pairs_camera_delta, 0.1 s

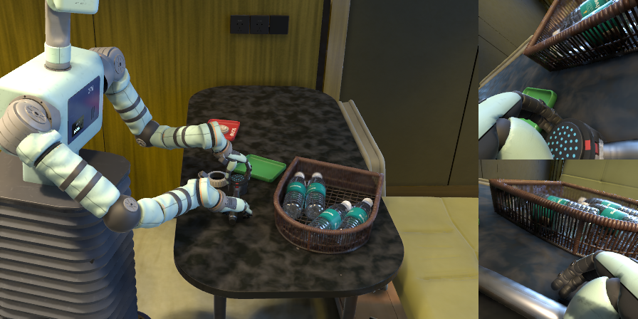R -11 162 1848, 1 45 89, 100 4 -3, 43, tips 13 11 104, 18 67 105, 4 67 105. L -4 63 1967, -3 88 47, -84 24 -49, 57, tips 13 -4 104, 18 -74 105, 3 -74 105. Base. Camera 1041, 3 -88 -48

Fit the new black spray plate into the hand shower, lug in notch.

R: position x=+0 y=+1 z=+2 rotation rx=+0.1 ry=-0.1 rz=+0.3 grip=+1 thumb thumb_x=+0 thumb_y=-1 thumb_z=+0 index index_x=+0 index_y=+0 index_z=+0 middle middle_x=+0 middle_y=+1 middle_z=+1 | L: position x=+0 y=-1 z=-1 rotation rx=-0.1 ry=-0.1 rz=+0.1 grip=+3 thumb thumb_x=+0 thumb_y=+2 thumb_z=+0 index index_x=+0 index_y=-2 index_z=+0 middle middle_x=+0 middle_y=-2 middle_z=+0
